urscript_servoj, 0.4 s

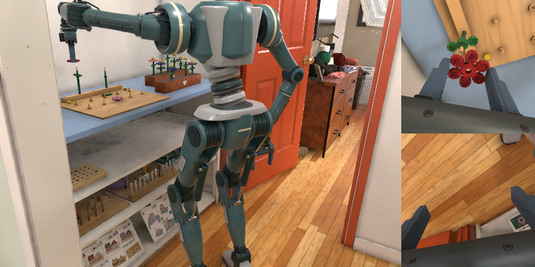R joints 1 48 -82 74 -164 27 -111, 106 -340 502, 0 0 -100, -1 100 0, 110. L joints 106 60 -104 68 -83 93 -91, 518 469 1057, 0 0 -100, -99 15 0, 48. Torso joints 432. Base. Camera -1077 773 1283, 80 -49 -36, -52 -85 1
servoj([0.0220, 0.8433, -1.4230, 1.2842, -2.8560, 0.4672, -1.9354]) # right
rq_move(0) # right
servoj([1.8474, 1.0393, -1.8215, 1.1782, -1.4400, 1.6156, -1.5934]) # left
rq_move(144) # left
set_torso([0.432])
set_base([0.000, 0.000, 0.0000])

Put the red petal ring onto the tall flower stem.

servoj([1.8407, 1.0357, -1.8241, 1.1725, -1.4449, 1.6089, -1.5950]) # left
rq_move(172) # left
set_base([0.000, 0.000, -0.0002])
